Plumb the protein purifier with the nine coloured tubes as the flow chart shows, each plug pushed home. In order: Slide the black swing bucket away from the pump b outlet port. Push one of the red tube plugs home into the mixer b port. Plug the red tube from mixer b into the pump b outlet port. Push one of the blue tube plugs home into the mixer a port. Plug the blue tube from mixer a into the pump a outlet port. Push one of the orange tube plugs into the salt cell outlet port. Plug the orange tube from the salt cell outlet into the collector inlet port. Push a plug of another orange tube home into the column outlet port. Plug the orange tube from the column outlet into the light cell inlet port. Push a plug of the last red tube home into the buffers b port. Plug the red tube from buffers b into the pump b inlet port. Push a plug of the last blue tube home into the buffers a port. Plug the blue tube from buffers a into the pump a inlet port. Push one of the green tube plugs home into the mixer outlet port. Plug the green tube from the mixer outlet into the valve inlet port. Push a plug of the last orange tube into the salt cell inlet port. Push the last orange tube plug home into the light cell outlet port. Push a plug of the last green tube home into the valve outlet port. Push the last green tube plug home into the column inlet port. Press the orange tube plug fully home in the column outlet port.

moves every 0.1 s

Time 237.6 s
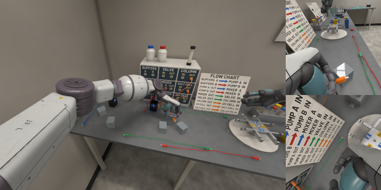C535 R643592372409527532535591524007t524539633i526578636m508555593e670566233 L550635372504590457401499488000t525452633i528436636m509444579e439557327

L501479492512511499500
L501482492513513499500
L502483491513513499500
L503484490513513499500
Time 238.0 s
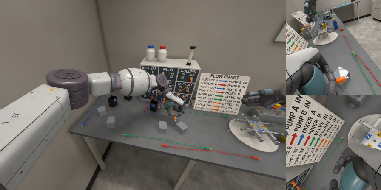C535 R643592372409527532535591524007t524539633i526578636m508555593e670566233 L551628369499597475400500507000t525452633i528436636m509444579e436549328

L502483489513513499500
L501483489512514500500
L502484489512514500500
L502485489512514500500
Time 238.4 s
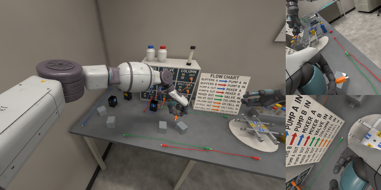C535 R643592372409527532535591524007t524539633i526578636m508555593e670566233 L552621366496600494404498527000t525452633i528436636m509444579e434541328

L502485489512514500500
L502484488512514500500
L502484489512514500500
L501484490511514500500
